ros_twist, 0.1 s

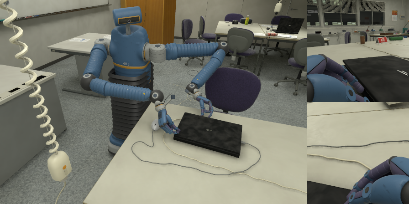R 635 565 791, -8 75 -66, 96 -11 -24, 0, tips 15 32 144, 18 51 141, 1 36 83, -9 32 71. L 418 696 783, 75 16 -64, -9 -94 -33, 20, tips 15 -17 144, 13 -69 143, 6 -35 80, -9 -31 70. Camera 1554 717 1525, -82 -27 -51, -32 95 1

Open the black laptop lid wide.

right_twist: {linear: {x: -0.004, y: -0.004, z: 0.004}, angular: {x: 0.00, y: 0.00, z: 0.00}}
right_gripper: {position: 0.008}
right_thumb: {thumb_x: 0.000, thumb_y: 0.000, thumb_z: 0.000}
right_index: {index_x: 0.000, index_y: 0.000, index_z: 0.000}
right_middle: {middle_x: 0.000, middle_y: 0.000, middle_z: 0.000}
right_ring: {ring_x: 0.000, ring_y: 0.000, ring_z: 0.000}
left_twist: {linear: {x: 0.006, y: -0.012, z: 0.020}, angular: {x: 0.39, y: -0.04, z: -0.02}}
left_gripper: {position: 0.019}
left_thumb: {thumb_x: 0.000, thumb_y: 0.010, thumb_z: 0.001}
left_index: {index_x: 0.000, index_y: 0.000, index_z: 0.000}
left_middle: {middle_x: 0.000, middle_y: 0.000, middle_z: 0.000}
left_ring: {ring_x: 0.000, ring_y: 0.000, ring_z: 0.000}
